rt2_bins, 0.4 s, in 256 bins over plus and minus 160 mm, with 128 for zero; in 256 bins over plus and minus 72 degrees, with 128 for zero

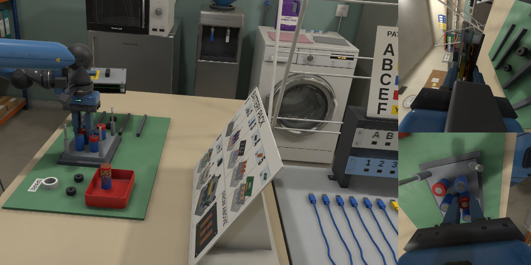R 501 5 875, 0 0 -100, -100 0 0, 25. L 471 214 963, 98 20 -1, 0 0 -100, 34. Base. Camera 863 -1061 1414, -2 90 -43, 100 5 7

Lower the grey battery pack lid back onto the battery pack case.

0 128 128 133 128 128 128 147 128 128 128 128 128 128 255 128 128 128
